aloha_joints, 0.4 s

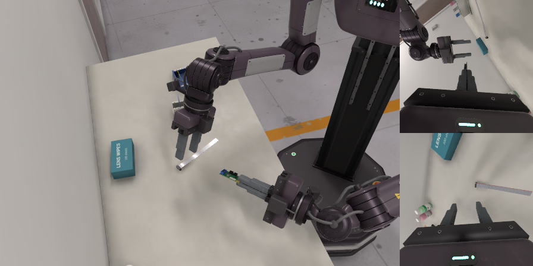R joints 4 -7 27 113 -31 -88 -79, 505 -342 103, 44 -6 -90, -88 14 -44, 46. L joints 56 12 -93 54 3 49 112, 539 -170 131, -3 -100 -1, 58 -1 -82, 0. Torso joints 766. Camera 945 2 850, -52 -36 -77, -49 87 -7
[0.982, 0.208, -1.627, 0.950, 0.047, 0.850, 1.955, 0.00, 0.063, -0.123, 0.478, 1.972, -0.539, -1.529, -1.372, 0.42, 0.766]

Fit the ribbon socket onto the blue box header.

[0.982, 0.208, -1.627, 0.949, 0.047, 0.851, 1.955, 0.00, 0.202, -0.107, 0.618, 1.818, -0.915, -1.641, -1.936, 0.29, 0.766]
